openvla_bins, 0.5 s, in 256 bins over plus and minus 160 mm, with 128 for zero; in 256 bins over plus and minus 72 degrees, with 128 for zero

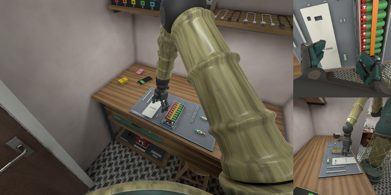R 95 60 976, 0 74 67, 54 57 -62, 97. Base. Camera 797, 0 -72 -69

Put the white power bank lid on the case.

101 112 164 127 98 99 220 128 128 128
